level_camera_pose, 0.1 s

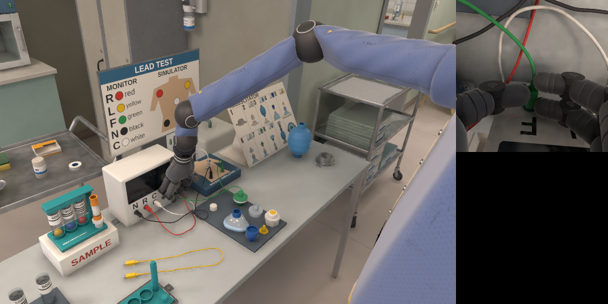R -171 809 1067, -18 97 17, -64 1 -76, 3, tips 0 -14 158, 15 11 160, -15 13 161. Base. Camera 862, 1 50 86, 100 -2 0
R457702517482597517436501424003t500500500i500500500m500500500 B500500500

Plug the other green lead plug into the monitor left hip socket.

R457702517482597517435501424020t500491501i500510500m500508499
